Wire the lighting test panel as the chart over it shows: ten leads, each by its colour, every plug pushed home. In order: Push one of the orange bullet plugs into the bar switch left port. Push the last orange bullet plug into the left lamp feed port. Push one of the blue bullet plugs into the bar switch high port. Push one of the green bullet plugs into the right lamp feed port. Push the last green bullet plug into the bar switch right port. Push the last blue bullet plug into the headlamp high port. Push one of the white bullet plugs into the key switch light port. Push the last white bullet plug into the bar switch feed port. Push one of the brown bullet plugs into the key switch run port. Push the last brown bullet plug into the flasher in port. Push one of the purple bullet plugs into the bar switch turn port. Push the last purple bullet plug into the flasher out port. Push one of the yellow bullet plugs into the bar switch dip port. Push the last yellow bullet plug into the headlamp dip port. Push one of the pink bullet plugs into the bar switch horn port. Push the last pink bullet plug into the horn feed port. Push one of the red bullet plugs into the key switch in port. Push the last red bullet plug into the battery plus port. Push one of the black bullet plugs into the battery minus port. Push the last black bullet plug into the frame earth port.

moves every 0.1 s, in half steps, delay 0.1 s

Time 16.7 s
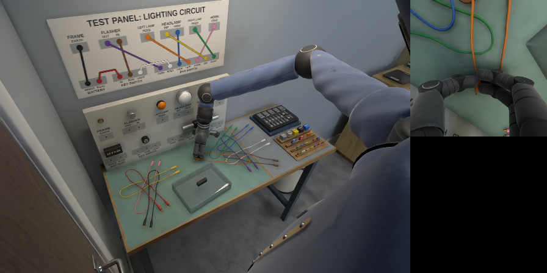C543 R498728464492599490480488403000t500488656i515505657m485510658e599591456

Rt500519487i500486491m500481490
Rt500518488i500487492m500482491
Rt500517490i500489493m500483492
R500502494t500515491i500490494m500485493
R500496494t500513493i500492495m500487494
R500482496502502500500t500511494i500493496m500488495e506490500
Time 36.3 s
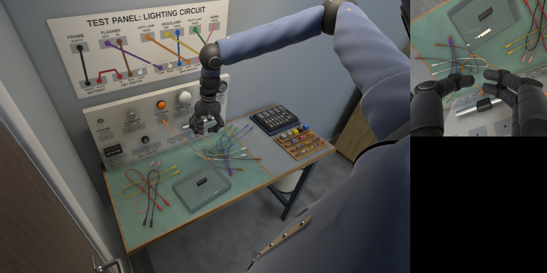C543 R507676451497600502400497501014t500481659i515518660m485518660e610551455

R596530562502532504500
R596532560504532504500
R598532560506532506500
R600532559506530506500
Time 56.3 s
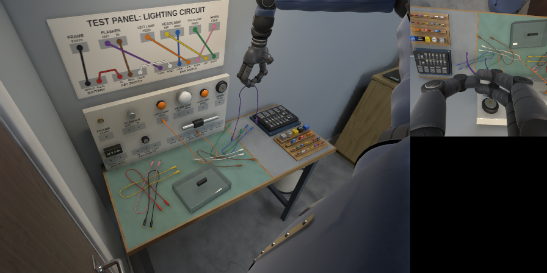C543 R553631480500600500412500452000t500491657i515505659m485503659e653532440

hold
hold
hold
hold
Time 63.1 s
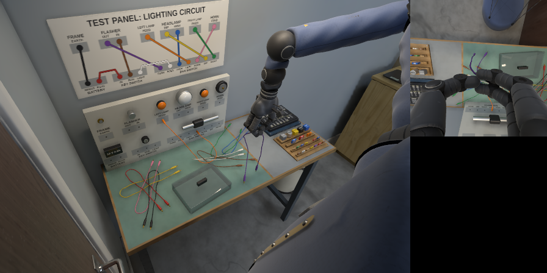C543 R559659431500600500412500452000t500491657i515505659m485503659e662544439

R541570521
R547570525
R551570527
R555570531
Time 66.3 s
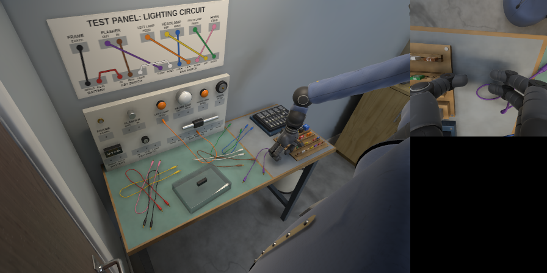C543 R605723459500600500413500451040t500468659i515530660m485530660e687572425

R500470498
hold
hold
hold
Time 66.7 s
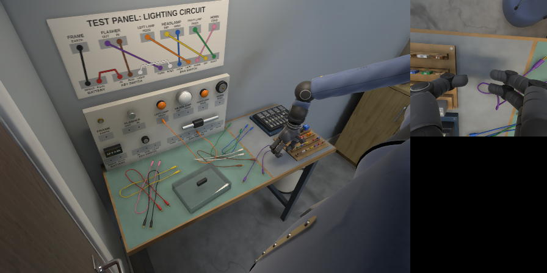C543 R605717459500600500413500451040t500468659i515530660m485530660e690572423

hold
hold
hold
hold
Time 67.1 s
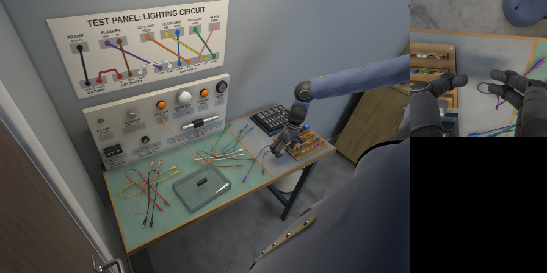C543 R605717459500600500413500451040t500468659i515530660m485530660e690571423

R482492502500504500500t500507500i500494500m500494500
R460486509500508502500t500513500i500488500m500488500
R428482516500516502500t500508500i500492500m500492500
R404480518500524504500t500500499i500500499m500500499
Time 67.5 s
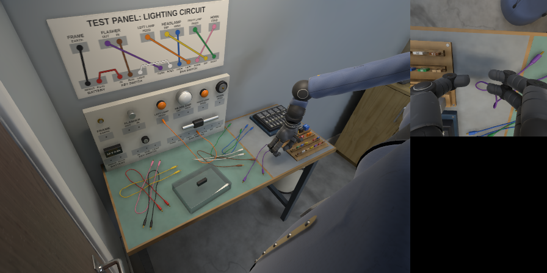C543 R600716460499600500410499456023t500477659i515523660m485523660e683570428

R386484517500526506500t500498500i500497500m500497500
R380490513500528506500t500501500i500496500m500496500
R380494509500530506500t500504500
R378494511502532508500t500501499i500499500m500499500
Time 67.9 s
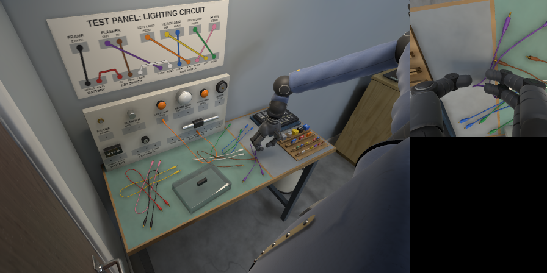C543 R577713464496600500404496473021t500476659i515520660m485520660e669568438

R378496509502532508500t500503498i500498499m500499499
R378496513502530508500t500502500i500499500m500499500
R385500525504526508500t500501500m500499500
R391502537504522506500t500502499i500497499m500497499
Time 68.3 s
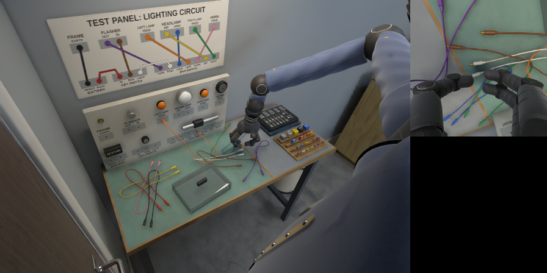C543 R547713469491600504400491499015t500480658i515518660m485518659e643571450

R399506551502518504500t500501500i500500501m500500501
R412512560502514504500
R433518552502510504500t500500501i500501501m500501501e436536514
R455524535502508502500i500501500
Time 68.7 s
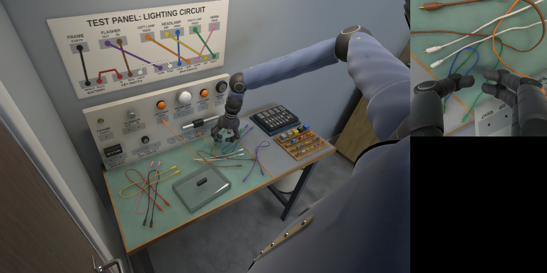C543 R527716480490599506401489511013t500481658i515517660m485517660e628574454

R478522519502504502500
R494514506
R502508498
hold
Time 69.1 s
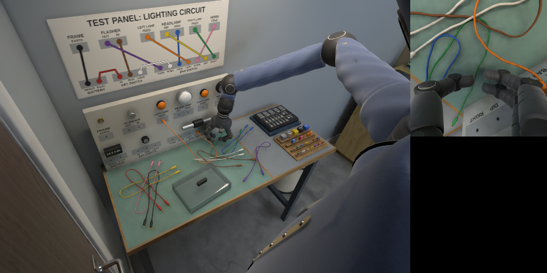C543 R521722485489599507402488515014t500481658i515518660m485517660e621579455

hold
hold
hold
hold
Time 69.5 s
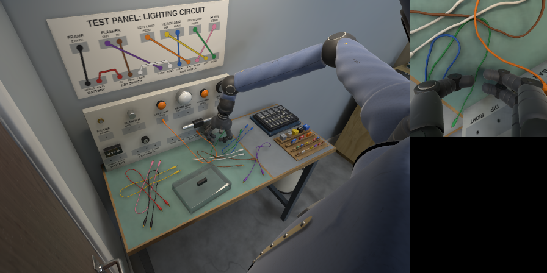C543 R521722485489599507402488515014t500481658i515518660m485517660e621579455

hold
hold
hold
hold
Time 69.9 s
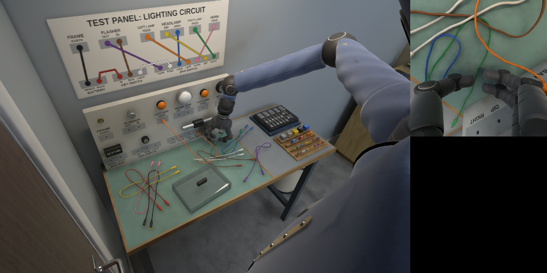C543 R521722485489599507402488515014t500481658i515518660m485517660e621579455

hold
hold
hold
hold
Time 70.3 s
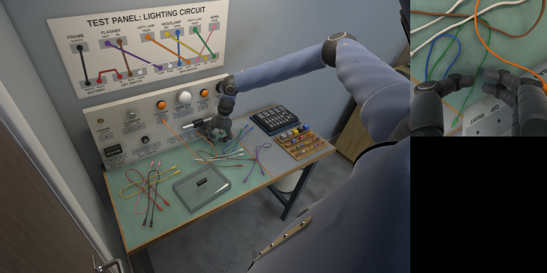C543 R521722485489599507402488515014t500481658i515518660m485517660e621579455

hold
hold
hold
hold
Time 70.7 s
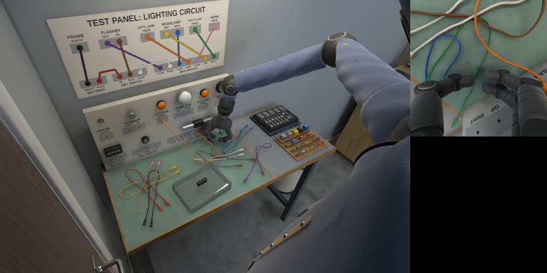C543 R521722485489599507402488515014t500481658i515518660m485517660e621579455

hold
hold
hold
hold
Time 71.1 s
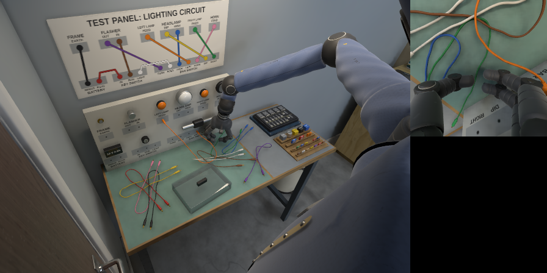C543 R521722485489599507402488515014t500481658i515518660m485517660e621579455

hold
hold
hold
hold
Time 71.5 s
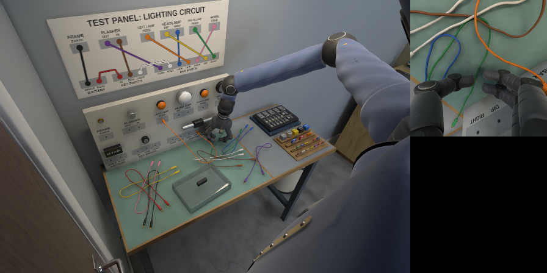C543 R521722485489599507402488515014t500481658i515518660m485517660e621579455

hold
hold
hold
hold
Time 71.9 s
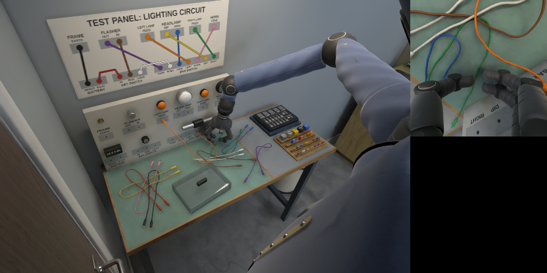C543 R521722485489599507402488515014t500481658i515518660m485517660e621579455

hold
hold
R502504498500504498500
R504512500500508496500
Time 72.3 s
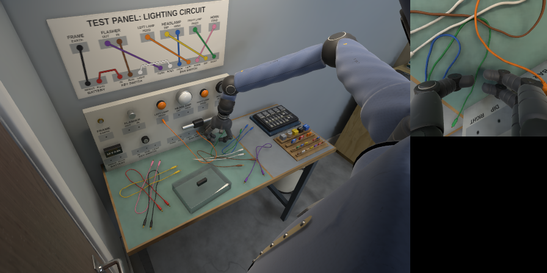C543 R521722485489599507402488515014t500481658i515518660m485517660e621579455

R502516500
R500514498
R500512498
R500508498t500504500i500495500m500496500
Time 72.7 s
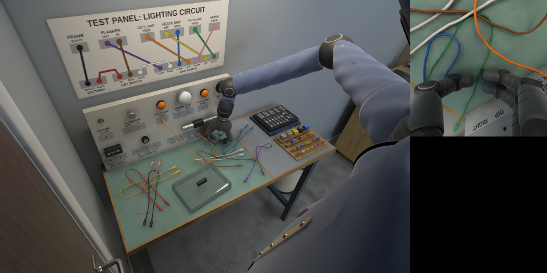C543 R521726485491599507402490518014t500481658i515518660m485517660e619582455

R500504496t500505500m500495500
R500502496i500495500m500495500
Rt500503501i500494500m500495500
Rt500503501i500495500m500495500
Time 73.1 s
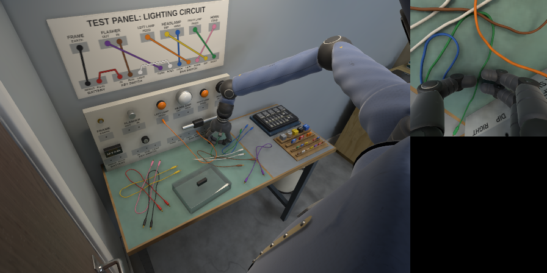C543 R521727485491599507402490518005t500485658i515513660m485513660e619583455

Ri500494500m500495500
Rt500503501i500494500m500495500
Rt500504501i500495500m500495500
R502500498i500496500m500495500
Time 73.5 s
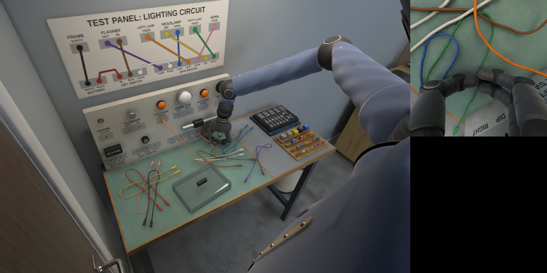C543 R521727485491599507402490518000t500489658i515507660m485507660e618583455

Rt500505500
Rt500502498i500497498m500497498
Rt500504497i500495497m500496497
Rt500506496i500493496m500494496
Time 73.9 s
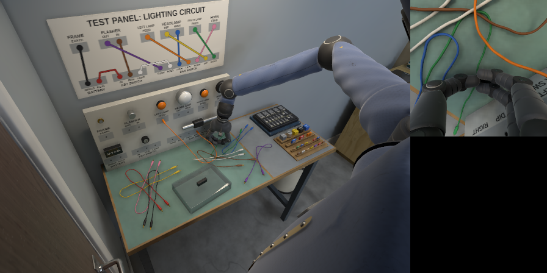C543 R521727485491599507402489518000t500491659i515506661m485505661e619583455

R502496496
R502492494
R502484488500500498500
R503476480498498498500e494486502
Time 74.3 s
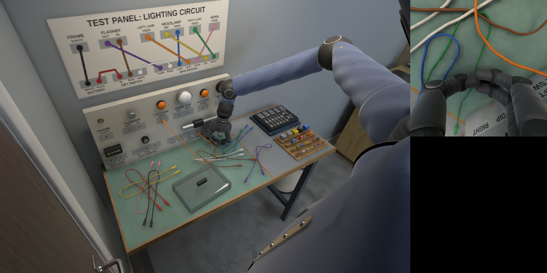C543 R522727485491599507402490518000t500491659i515504660m485504660e619582455

R503472464496494494500
R503470448494490490500
R504476438494488488500
R508482436494488490500
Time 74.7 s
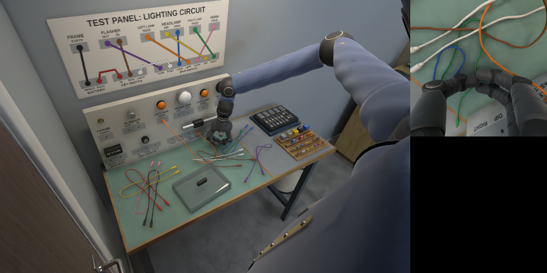C543 R522722478495600504401494514000t500491659i515504660m485504660e618578456

R516492438496486492500
R524502439498484496500e512500498
R528508441498484498500e516500498
R529508443498486498500
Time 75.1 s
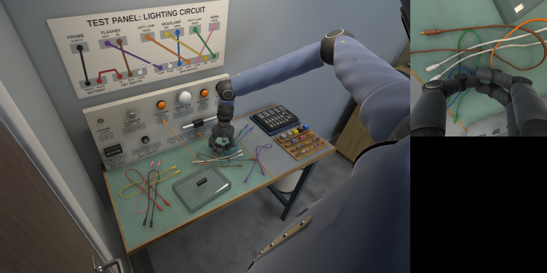C543 R527721463500600501400500502000t500491659i515504660m485504660e620577456

R527512447498486498500
R521510457500488500500
R513512470500492500500
R508508484t500505497
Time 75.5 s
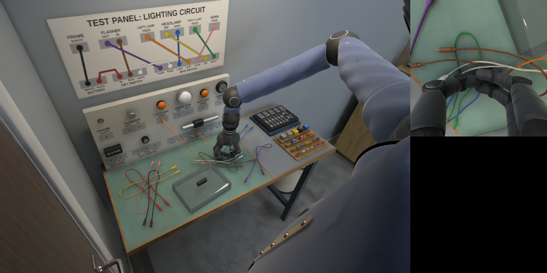C543 R532724453500600500400500492000t500491659i515504660m485504660e623579455

R502504492t500502498i500498498m500499498
Rt500495499i500507499m500507499
Rt500488500i500514500m500514500
Rt500488501i500515501m500515501
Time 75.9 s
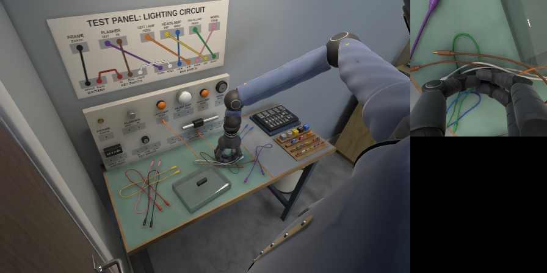C543 R533725452500600500400500491000t500489658i515507659m485507659e624579455

hold
hold
hold
hold
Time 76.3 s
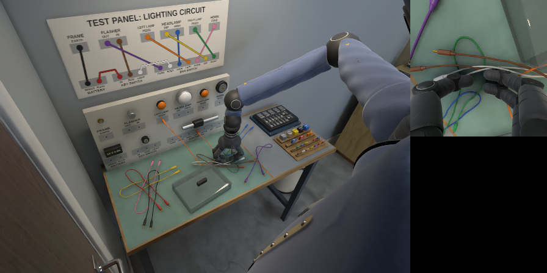C543 R533725452500600500400500491018t500479659i515520660m485520660e624579455

hold
hold
R500494496
R500490496
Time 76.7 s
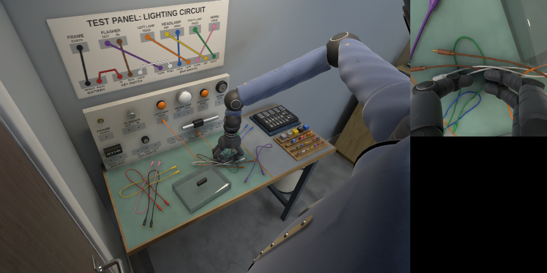C543 R533725452500600500400500491019t500479659i515520660m485520660e624579455

R500482498
R500474498
R500464498e508478500
R500458496
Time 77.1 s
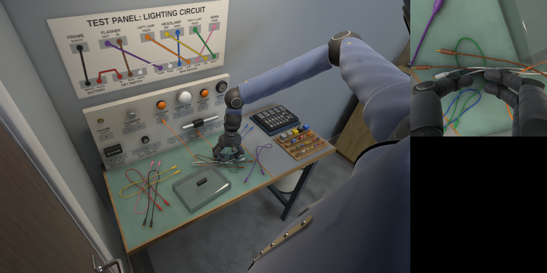C543 R533722452500600500400500492019t500479659i515520661m485520660e625578455

R500470496
R500488498
hold
hold
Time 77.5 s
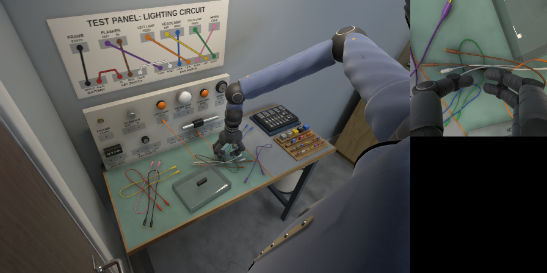C543 R533716452500600500400500491019t500479659i515520661m485520660e626574455

hold
R508492510500504502500t500503499i500499499m500499499
R521488527500512502500t500505499i500497499m500497499
R541486549500522504500t500502500i500499500m500499500
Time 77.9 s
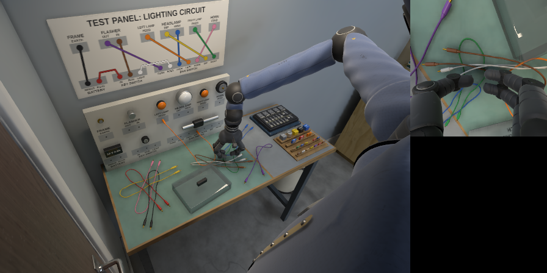C543 R534716454500600500400500494017t500480658i515520660m485520660e629574454

R558484565500530504500t500502499i500498499m500498499e570494482
R576488570500536506500t500499500i500499500m500499500e581494476
R584492570502540506500
R590494566502542506500t500498501
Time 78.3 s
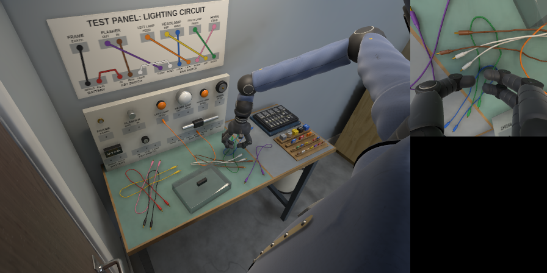C543 R549714468496600500402496519013t500482658i515518660m485518659e647573448

R590496566502542506500
R588498566504540504500e569504468
R576498570504538504500e547500477
R552500581504532504500e518504492
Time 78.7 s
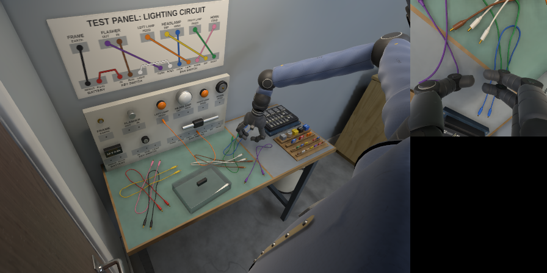C543 R568713484493600504413491548014t500481658i515518660m485518660e662574441

R528504589504526504500e492508504
R509508598502522502500
R494512594502518502500
R490518574504512500500
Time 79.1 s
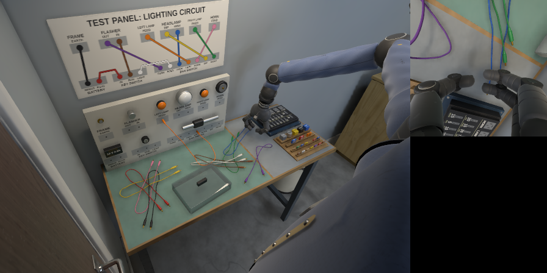C543 R573716505491599506424489564014t500481658i515518660m485518660e657576444

R493522546504506500500
R497520522
R500514504
R500506496
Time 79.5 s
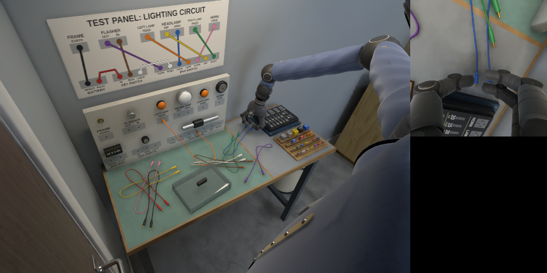C543 R573721515491599508427488568014t500481658i515518660m485518660e652579446

hold
hold
R498496498500502500500
hold
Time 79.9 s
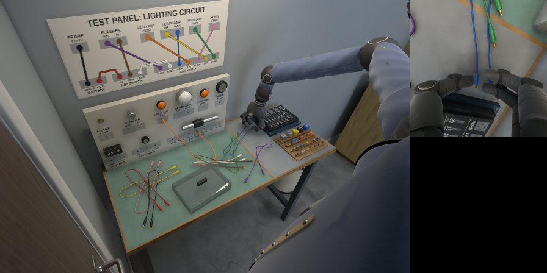C543 R573722515491599508427488567014t500481658i515518660m485518660e652579446

hold
R500504494500498500500
R502514492e488506504
R502518492
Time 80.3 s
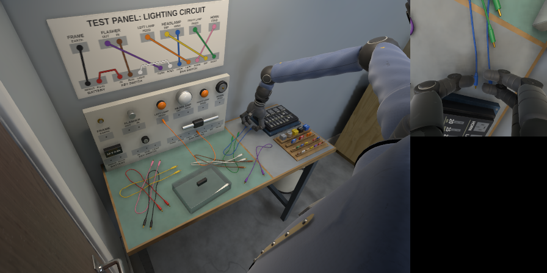C543 R572723514491599508427488567014t500481658i515518660m485518660e651579446

R500518496
R498514498
R498510498
R500504498
